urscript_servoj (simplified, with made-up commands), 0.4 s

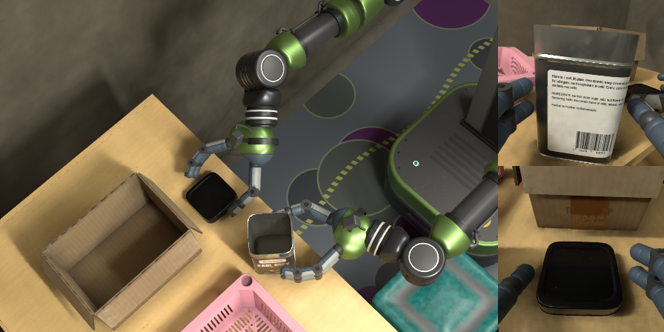R joints -1 27 77 48 -57 50, 824 -141 1177, 90 0 -44, 5 -99 11, 89, tips 0 -53 146, 12 53 147, -12 53 147. L joints 0 35 50 92 -75 -6, 808 32 1200, 82 -57 1, -57 -82 0, 88, tips 0 53 145, 12 -52 147, -12 -52 147. Torso joints 816. Camera 1037 377 2421, -21 -37 -91, -73 67 -10
right: servoj([-0.0201, 0.4635, 1.3521, 0.8402, -0.9891, 0.8706])
right: rq_move(75)
right: set_thumb([0.000, -0.053, 0.146])
right: set_index([0.012, 0.053, 0.147])
right: set_middle([-0.012, 0.053, 0.147])
left: servoj([-0.0042, 0.6034, 0.8720, 1.6042, -1.3059, -0.1111])
left: rq_move(77)
left: set_thumb([0.000, 0.053, 0.145])
left: set_index([0.012, -0.052, 0.147])
left: set_middle([-0.012, -0.052, 0.147])
set_torso([0.816])

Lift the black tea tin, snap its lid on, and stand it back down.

right: servoj([-0.0203, 0.4743, 1.3148, 0.8536, -0.9719, 0.8471])
right: rq_move(100)
right: set_thumb([0.000, -0.046, 0.146])
right: set_index([0.012, 0.047, 0.147])
right: set_middle([-0.012, 0.047, 0.147])
left: servoj([-0.0204, 0.6656, 0.7639, 1.6177, -1.2913, -0.1577])
left: rq_move(107)
left: set_thumb([0.000, 0.045, 0.145])
left: set_index([0.012, -0.044, 0.147])
left: set_middle([-0.012, -0.044, 0.147])
